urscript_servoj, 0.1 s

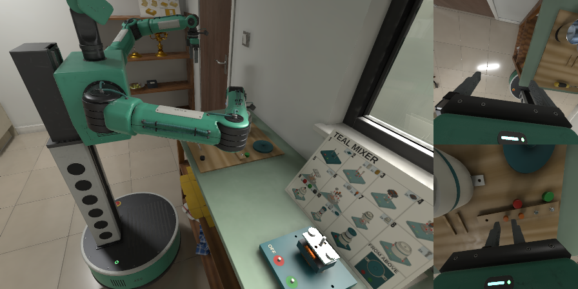R joints 84 31 -91 97 85 -87 67, 591 -105 73, 0 0 -100, -1 -100 0, 25. L joints 134 64 -121 94 108 -98 26, 553 459 313, 0 0 -100, 0 -100 0, 110. Torso joints 601. Base. Camera 183 -943 647, 30 77 -57, 94 -35 3
servoj([1.4701, 0.5353, -1.5847, 1.6929, 1.4779, -1.5154, 1.1727]) # right
rq_move(196) # right
servoj([2.3354, 1.1246, -2.1071, 1.6489, 1.8903, -1.7134, 0.4609]) # left
rq_move(0) # left
set_torso([0.601])
set_base([0.000, 0.000, 0.0000])

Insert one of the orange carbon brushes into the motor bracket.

servoj([1.4642, 0.5345, -1.5879, 1.6934, 1.4685, -1.5085, 1.1703]) # right
set_base([0.000, 0.000, 0.0002])
